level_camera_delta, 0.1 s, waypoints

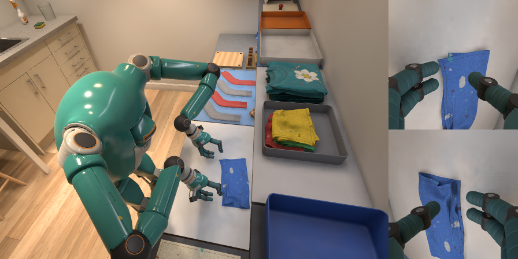R 24 815 426, 60 80 -7, -79 60 8, 31, tips 0 -24 145, 12 23 147, -12 24 147. L 44 813 642, 59 80 -6, 80 -60 -5, 35, tips 0 27 146, 12 -25 147, -12 -25 147. Base. Camera 877, -5 71 70, 100 7 0

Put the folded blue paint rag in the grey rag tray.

R497497496501500501499t500500500i500501500m500501500 L502494494492485508533t500517500i500483500m500484500 B500500500
